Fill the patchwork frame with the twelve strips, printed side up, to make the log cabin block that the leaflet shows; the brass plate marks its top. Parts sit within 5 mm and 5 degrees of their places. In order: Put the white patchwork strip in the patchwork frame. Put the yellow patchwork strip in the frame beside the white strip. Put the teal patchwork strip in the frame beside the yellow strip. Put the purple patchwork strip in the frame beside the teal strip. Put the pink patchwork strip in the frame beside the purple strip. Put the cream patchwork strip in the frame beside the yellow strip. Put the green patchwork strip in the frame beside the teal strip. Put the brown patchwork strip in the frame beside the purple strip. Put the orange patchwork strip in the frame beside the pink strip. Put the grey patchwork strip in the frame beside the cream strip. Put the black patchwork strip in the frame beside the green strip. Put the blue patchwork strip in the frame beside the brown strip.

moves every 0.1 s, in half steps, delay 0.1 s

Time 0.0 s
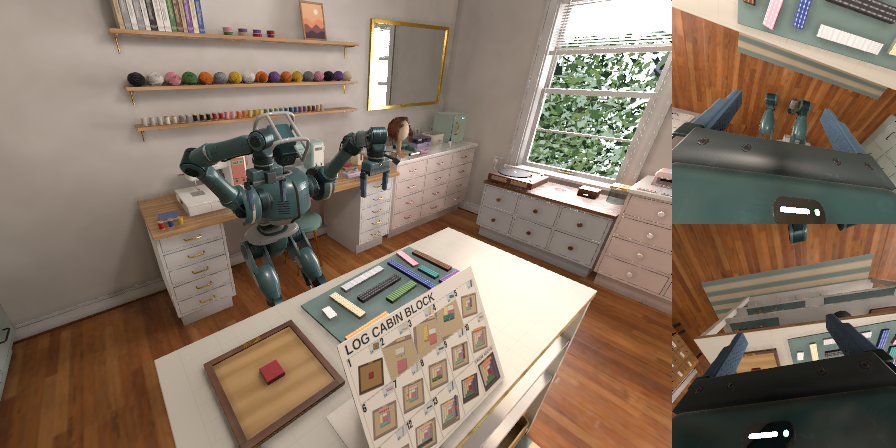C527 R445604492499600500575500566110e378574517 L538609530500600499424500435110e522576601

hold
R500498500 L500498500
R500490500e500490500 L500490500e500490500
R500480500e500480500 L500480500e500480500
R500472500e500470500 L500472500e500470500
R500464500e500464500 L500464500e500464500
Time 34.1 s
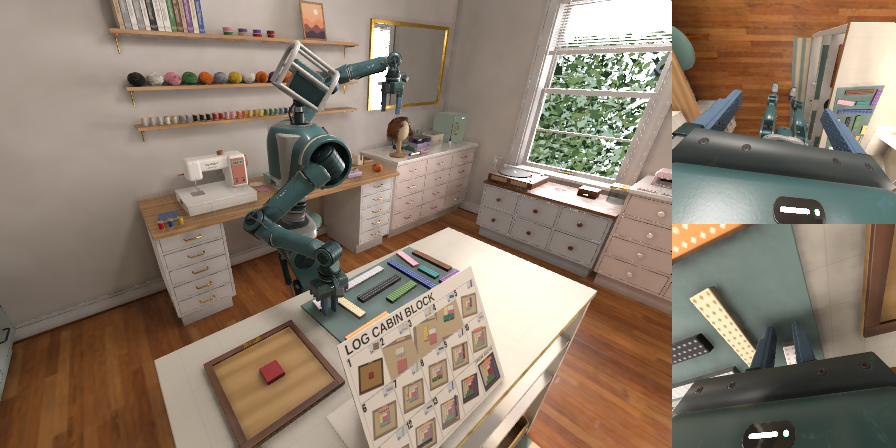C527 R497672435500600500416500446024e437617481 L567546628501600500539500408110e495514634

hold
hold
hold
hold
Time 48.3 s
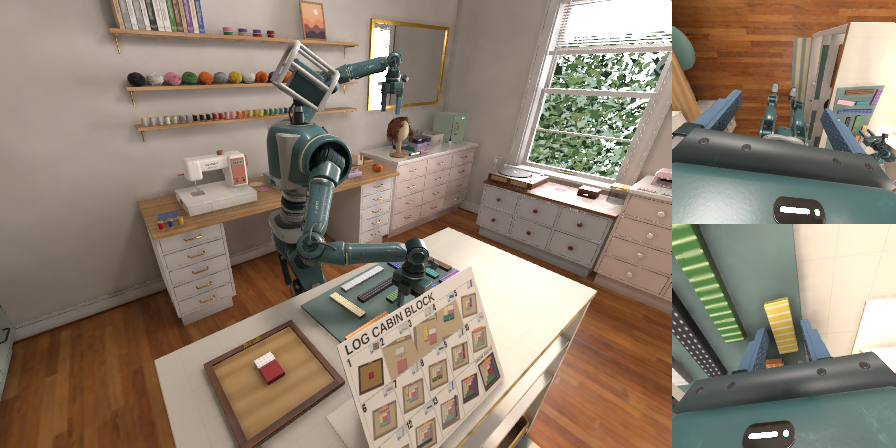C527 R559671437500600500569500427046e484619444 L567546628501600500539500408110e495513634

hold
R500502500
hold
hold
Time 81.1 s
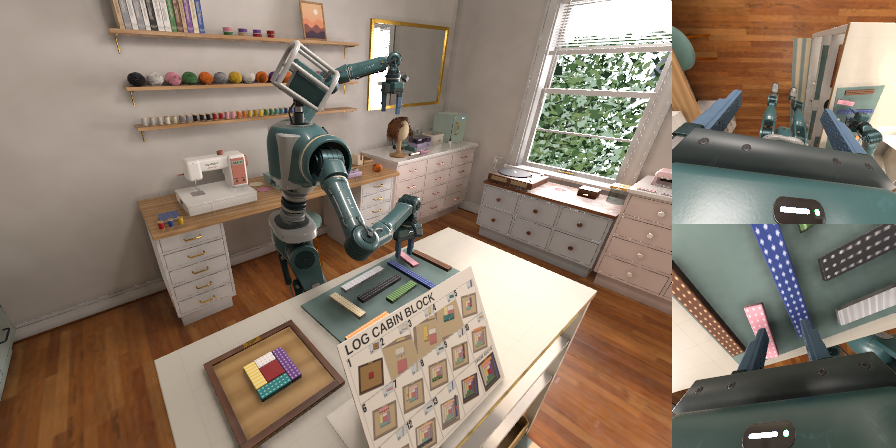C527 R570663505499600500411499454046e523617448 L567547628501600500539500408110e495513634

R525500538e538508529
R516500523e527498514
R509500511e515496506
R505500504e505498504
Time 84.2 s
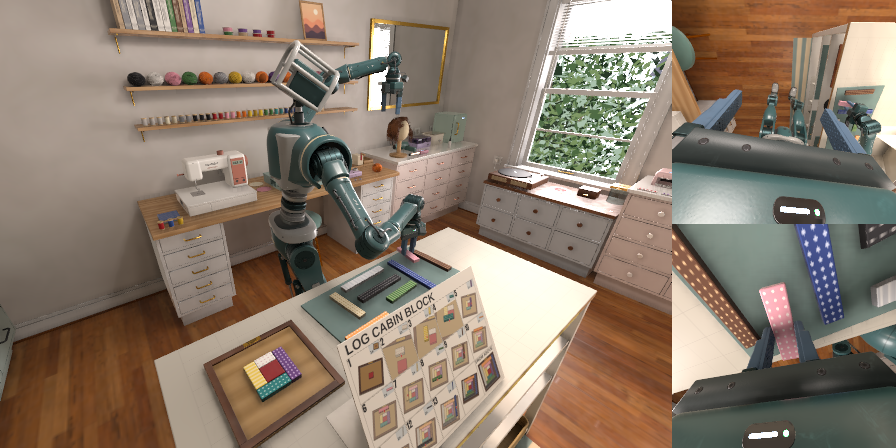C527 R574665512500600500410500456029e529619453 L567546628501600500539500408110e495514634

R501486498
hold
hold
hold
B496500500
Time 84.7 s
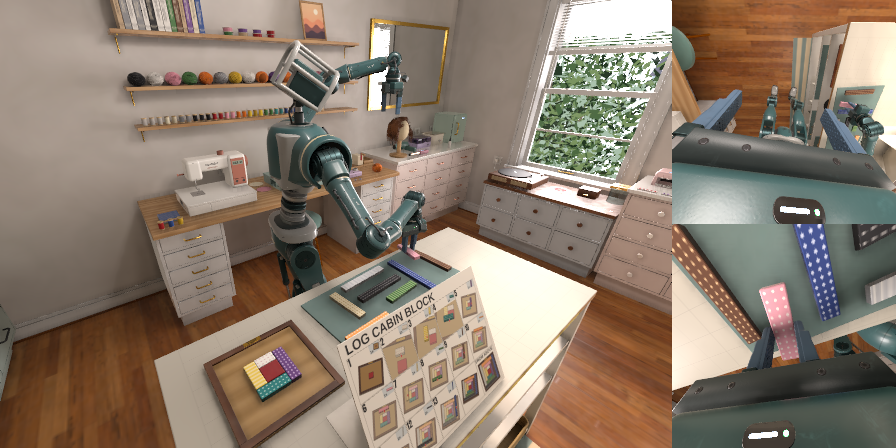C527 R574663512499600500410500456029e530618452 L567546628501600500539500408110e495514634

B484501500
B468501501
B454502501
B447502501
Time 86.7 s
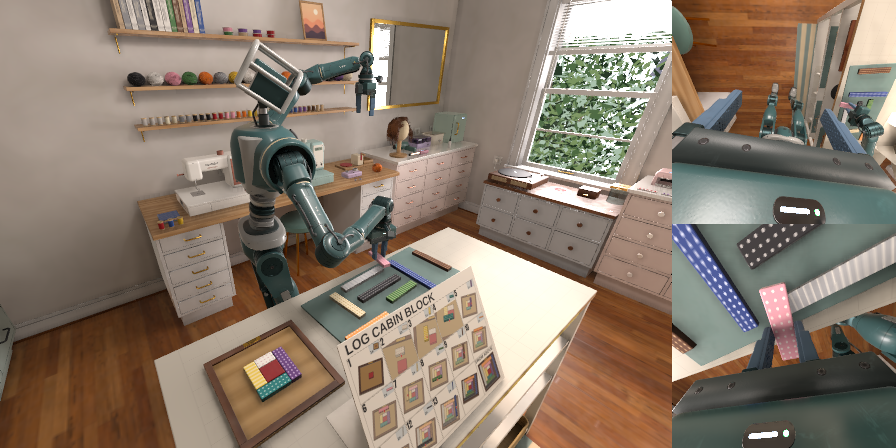C527 R543663498499600500409500458029e499618440 L536547617501600500540500408110e464514622

R458498418500524500500e438446431
R451498412500528500500e413470445
R451498414499528502500e394502469
R444500410498530501500e381506480
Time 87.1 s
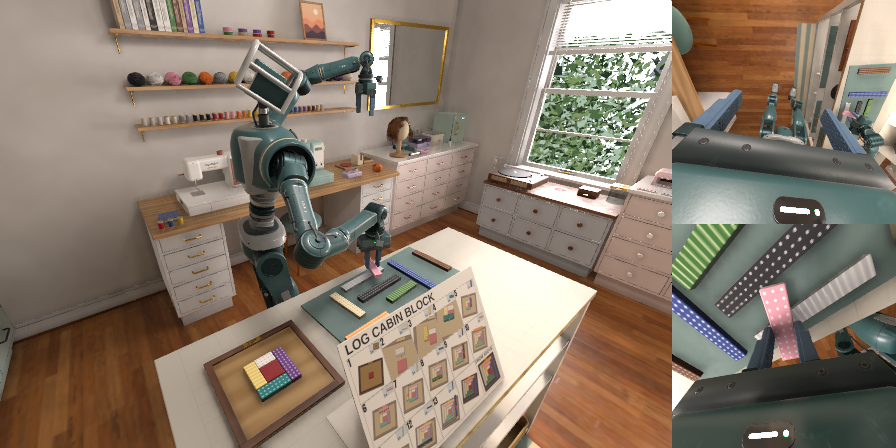C527 R534662482500600501403500474029e485609427 L536547617501600500540500408110e464514622

R436500400498532501500e369500487
R429502394498536501500e355508506
R424502390498538501500e353508522
R421502395498536501500e364500533
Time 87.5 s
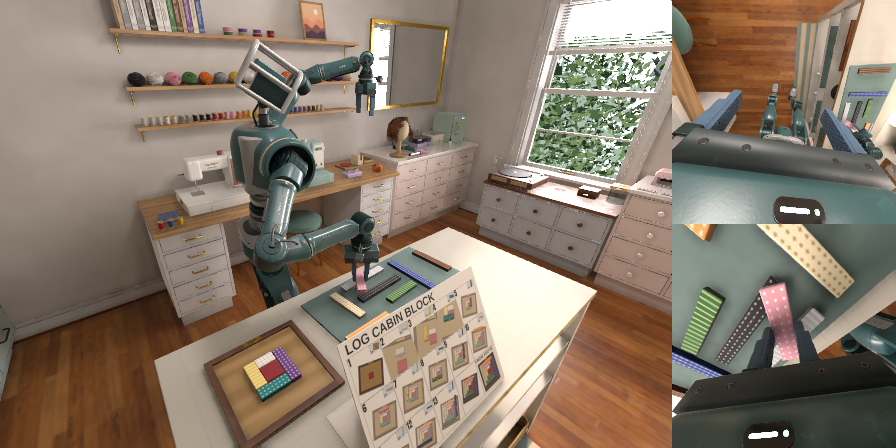C527 R520662461500600501400500498029e457611425 L536546617501600500540500408110e464514622

R416502398498536501500e374510553
R415504402498536501500e388512563
R410504403499538502500e402516571
R407504406499538502500e421520576
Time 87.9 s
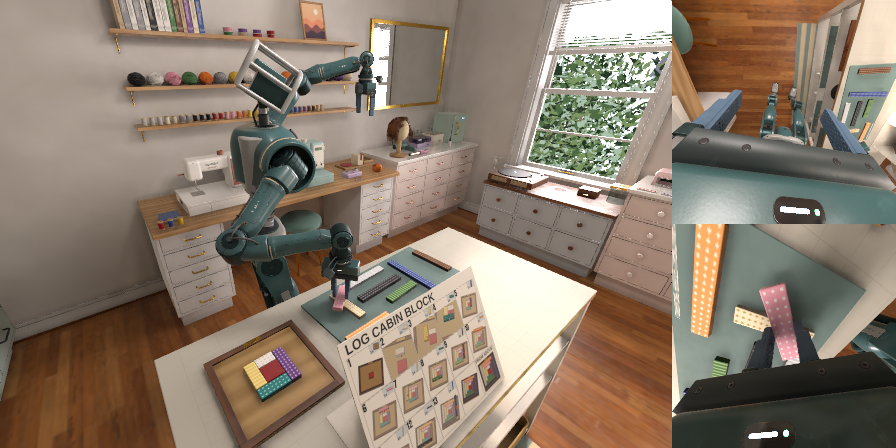C527 R501662437501600500404501528029e425612439 L536546617501600500540500408110e464514622

R406506412499536502500e437518572
R405506416499536502500e447502556
R402504417501536502500e459506553
R399504421501536502500e470508548
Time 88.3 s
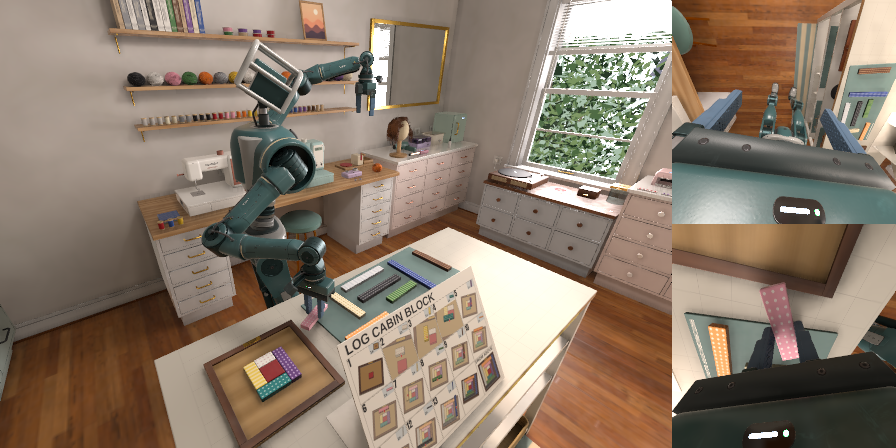C527 R484662420500600500413500550029e415614449 L536547617501600500540500408110e464514622

R396504424499536502500e472498536
R401504429499534502500e475492524
R411504438500530500500e492508521
R428504451500524500500e500512516
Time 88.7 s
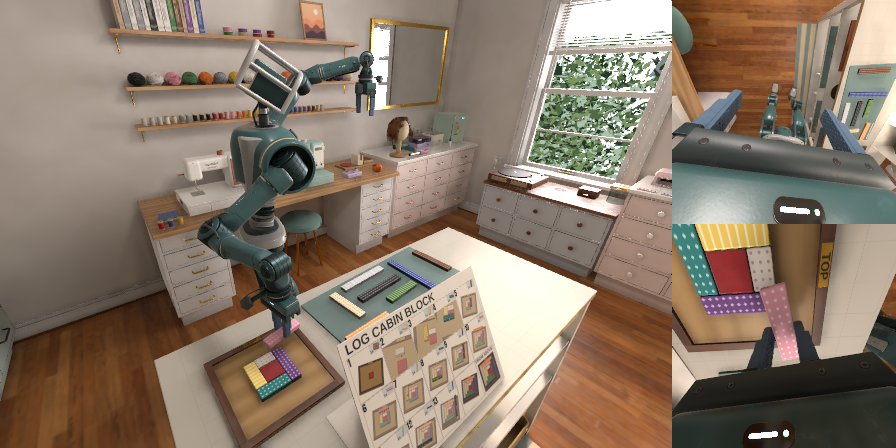C527 R460662402500600500430500572029e409614458 L536546617501600500540500408110e464514622

R445506464500518500500e500504508
R463506477499514502500
R475506487
R486506492500504500500
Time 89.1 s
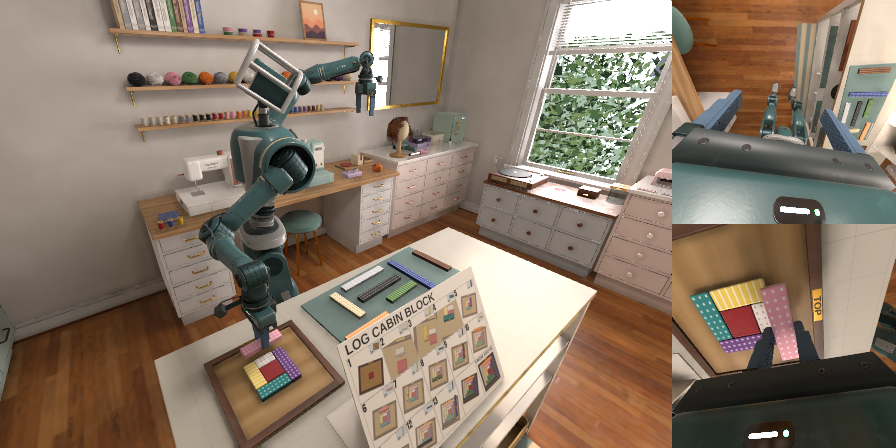C527 R452663397500600500438500579029e409615459 L536547617501600500540500408110e464513622

R495504496500502500500
R498504499
hold
R500502500
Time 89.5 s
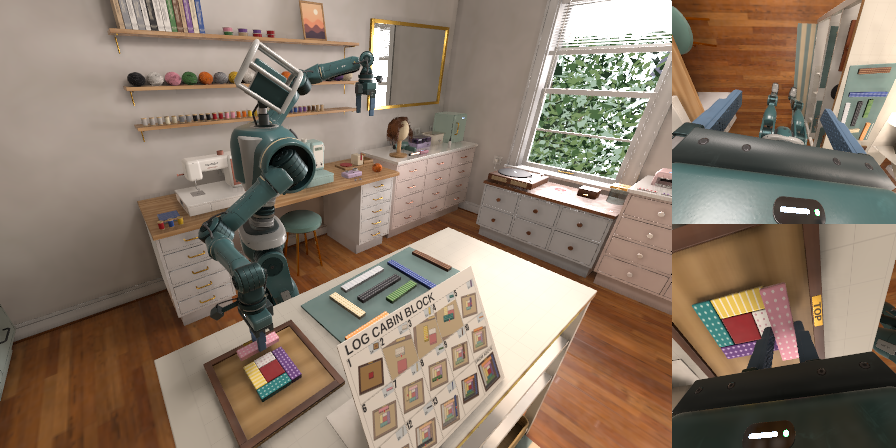C527 R450664396500600500439500579029e409614459 L536546617501600500540500408110e464513622

hold
hold
hold
R501514502501502498500
R500526506
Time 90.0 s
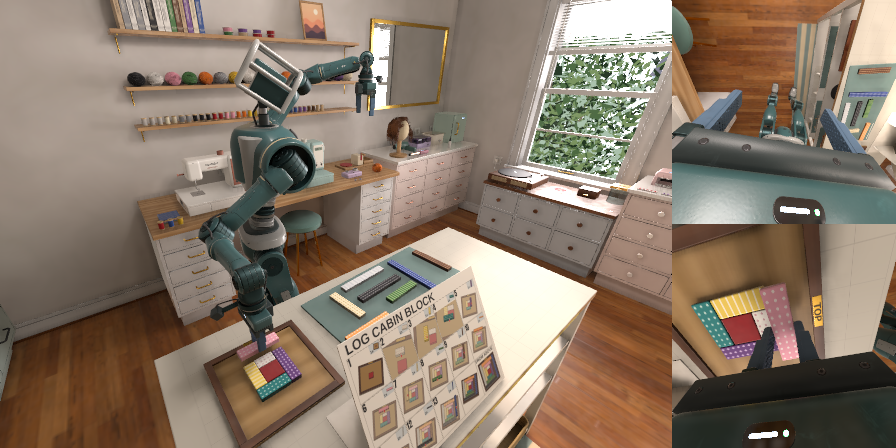C527 R451665396500600500439500579029e409615460 L536546617501600500540500408110e464513622

R500526506
R499516502
R502510499
R503508497
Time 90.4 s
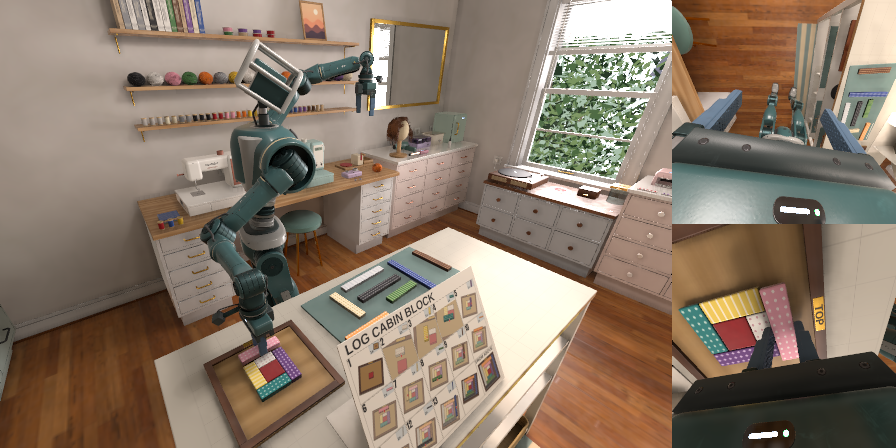C527 R451669397501600500440500580029e410616461 L536546617501600500540500408110e464513622

hold
R501502498
R501502498
R500504500
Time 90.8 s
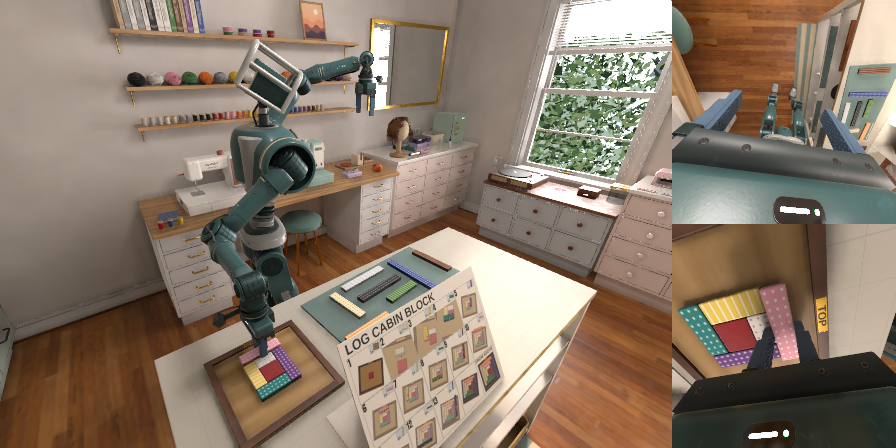C527 R451670396501600500440500580029e410617460 L536546617501600500540500408110e464513622

R500504500
R500504500500500500514
hold
hold
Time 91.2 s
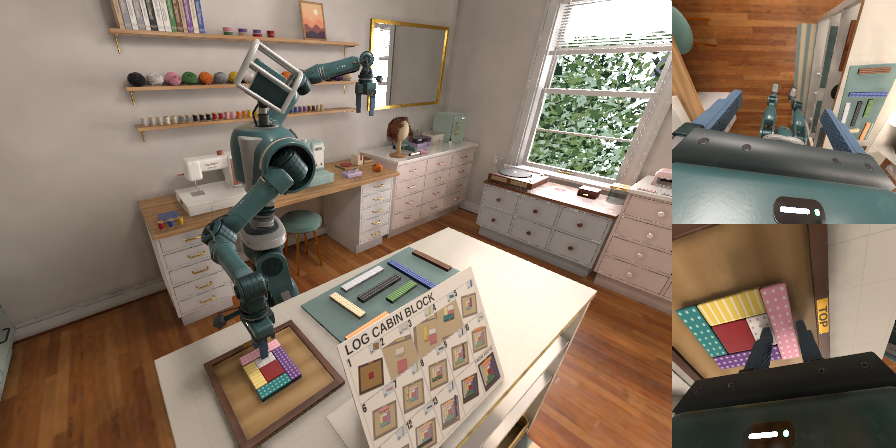C527 R451671396501600500440500580043e410617460 L536546617501600500540500408110e464513622

hold
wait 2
R502490501
R503482503500498500503
R513476512500488500500
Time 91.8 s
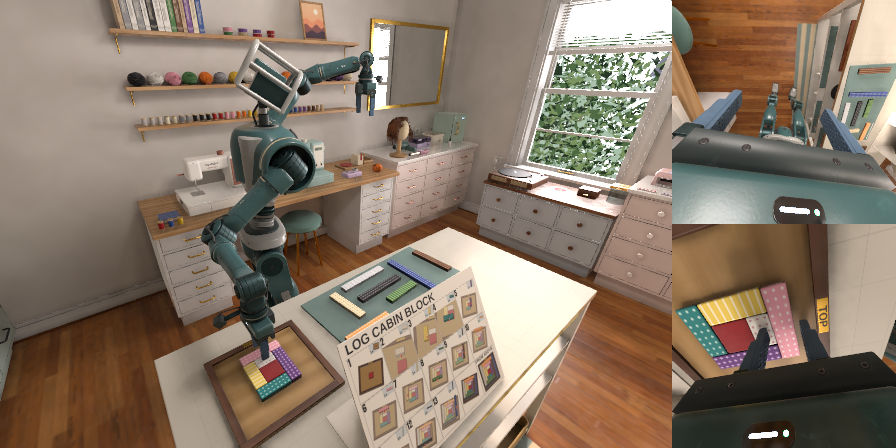C527 R451669396501600500440500580043e410616460 L536546617501600500540500408110e464513622

R525476521500478500500
R542478534500466500500
R556482544500454500500
R566488553500446500500e506502493
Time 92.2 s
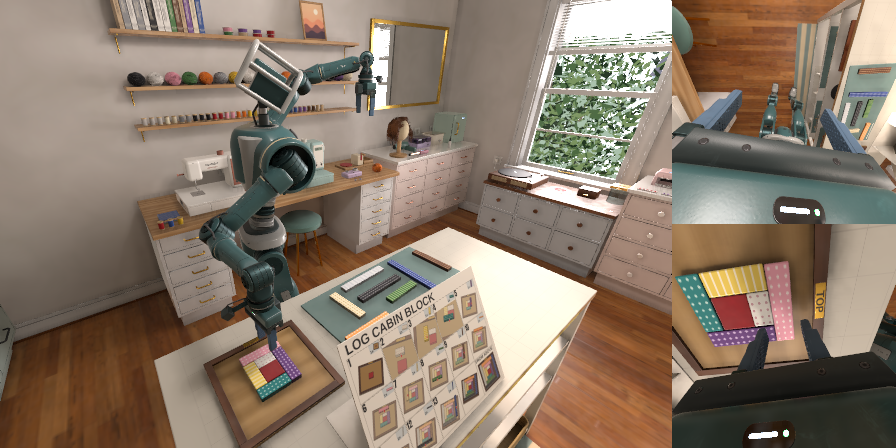C527 R456665401501600500428500569046e409615460 L536546617501600500540500408110e464513622

R573492557500442500500
R575496560501440498500
R573498557502440499500
R575500560502440501500
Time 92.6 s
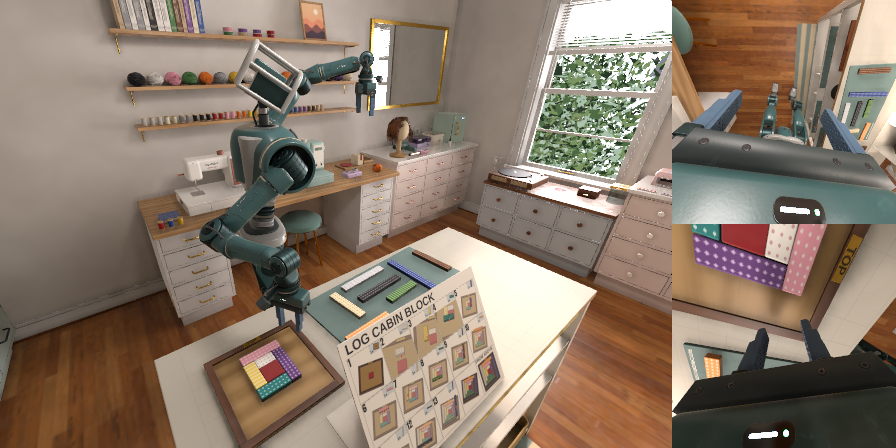C527 R473663414500600500404501528046e411615456 L536546617501600500540500408110e464513622

R575500560500440500500
R573498559501440498500
R575498560501440498500
R575500560501440498500
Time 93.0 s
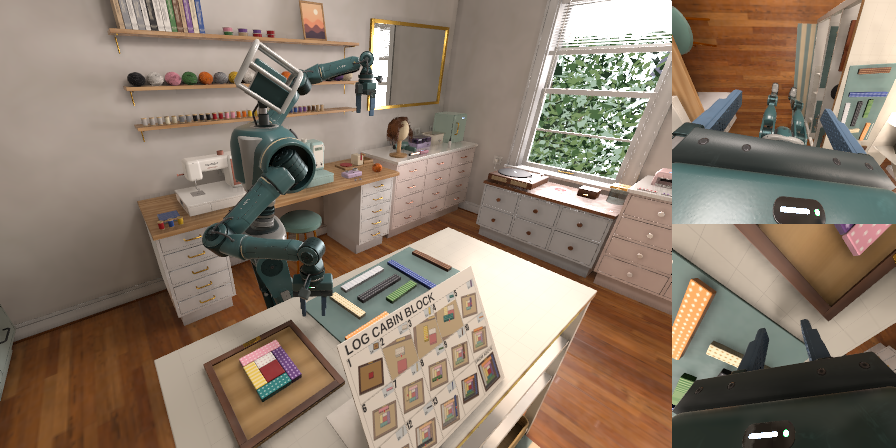C527 R487663426500600500401500490046e416615450 L536546617501600500540500408110e464513622

R573500557500440500500
R565500551500446500500
R556500544502454501500
R544500535502466499500
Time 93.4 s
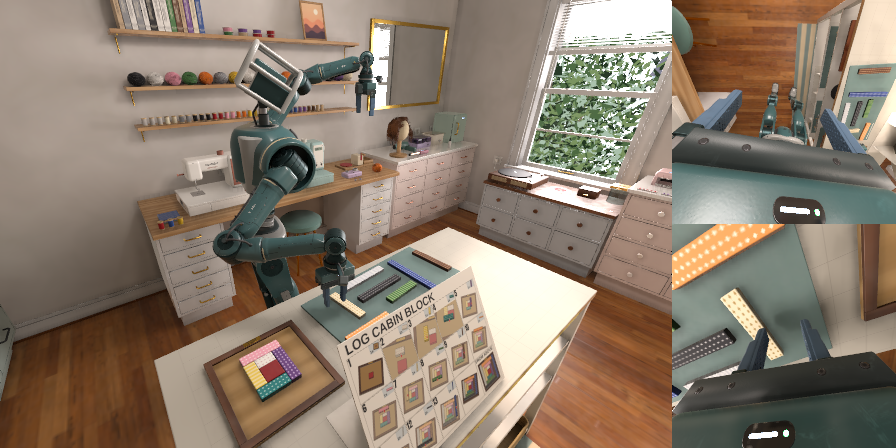C527 R504663439500600499416499445046e430615438 L536547617501600500540500408110e464513622

R532500525501476498500
R521500516501484498500
R512498509500490500500
R507500506
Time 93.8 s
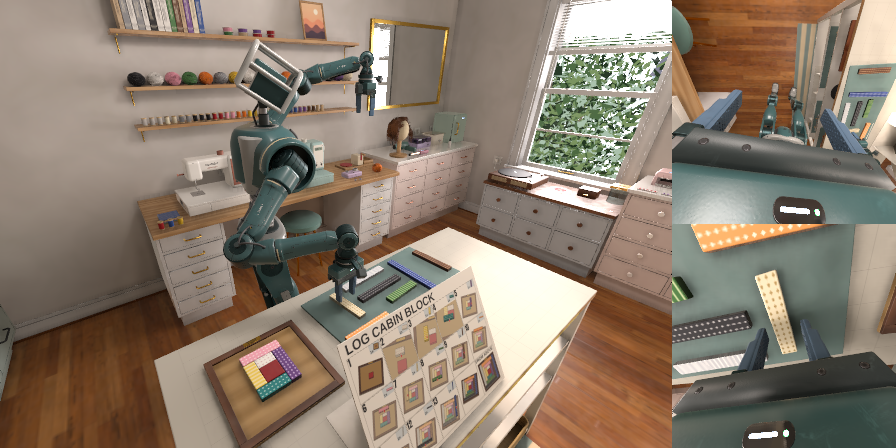C527 R510663444500600500427500432046e436616435 L536546617501600500540500408110e464513622

R503500503500498500500
hold
hold
hold
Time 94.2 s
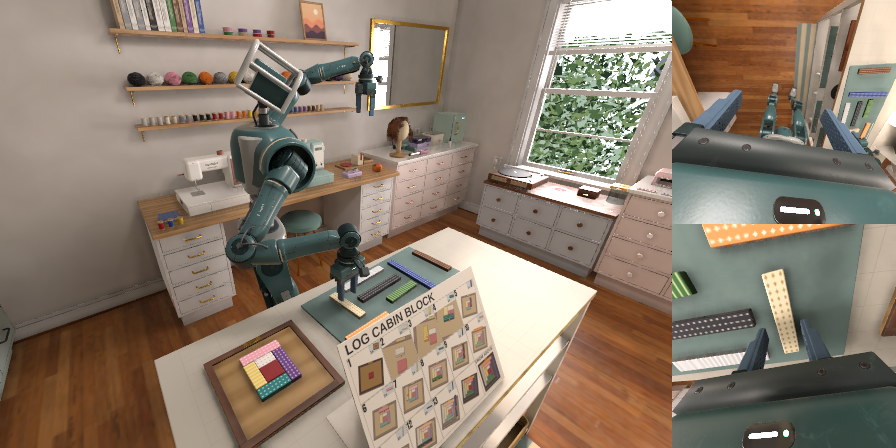C527 R511663444500600500428500431046e436616435 L536546617501600500540500408110e464513622

R500512500
R499524502
R499530502
R499530502
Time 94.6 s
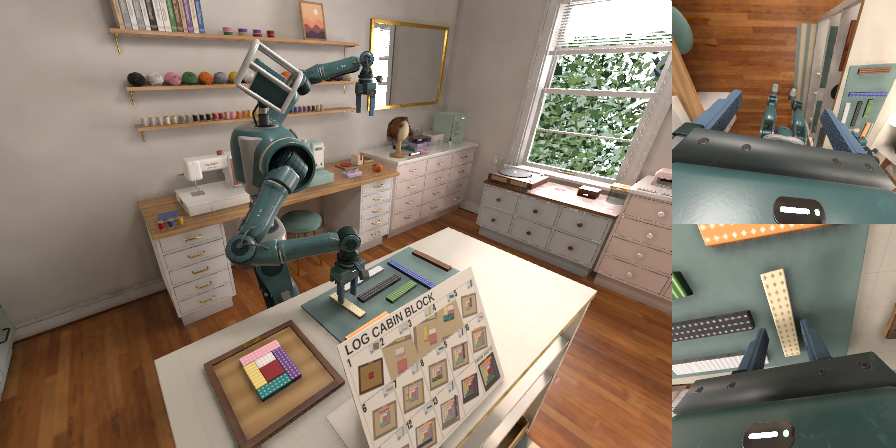C527 R511667445500600500428500431046e436616436 L536546617501600500540500408110e464513622

R500524500
R500518500
R500512500
R500508500
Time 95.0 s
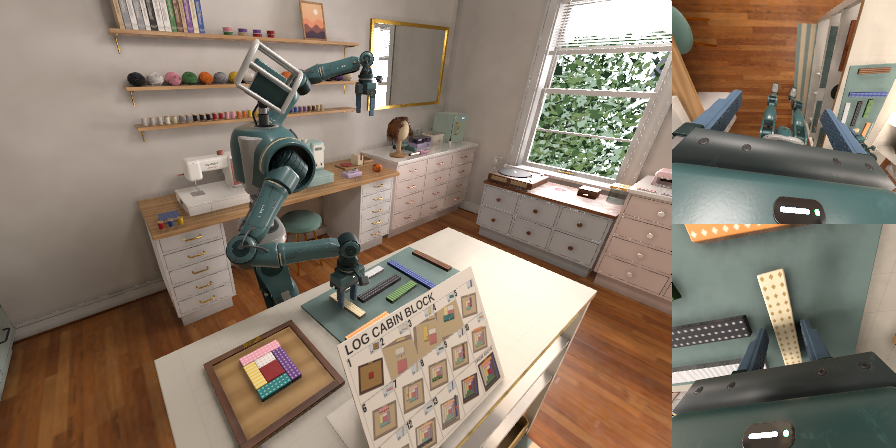C527 R511671445500600500428500431046e436617436 L536546617501600500540500408110e464513622

R500504500
R500502500
R500500500500500500477
R500500500
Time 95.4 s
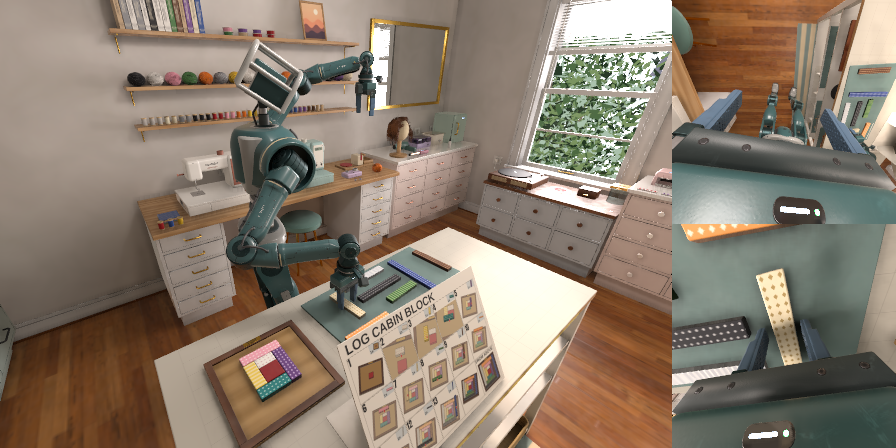C527 R511672445500600500428500431046e436617437 L536546617501600500540500408110e464513622

R500502500
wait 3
R500500500500500500493
R500500500500500500504
hold
hold
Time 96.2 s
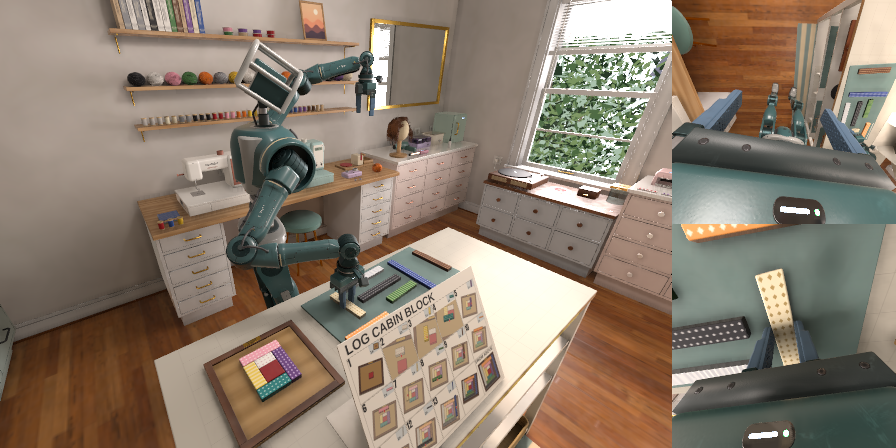C527 R511672445500600500428500431029e436617437 L536546617501600500540500408110e464513622

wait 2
R500490500
R500478500
R497470495
R491468489
R476470475
